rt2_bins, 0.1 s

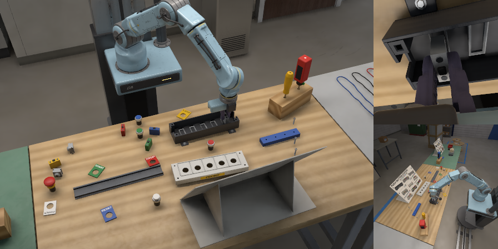R 601 262 46, 0 -1 -100, 0 -100 1, 13. Base. Camera 1671 -258 1170, -67 22 -70, 33 94 -2

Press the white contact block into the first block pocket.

0 128 128 124 129 128 128 253 128 128 128
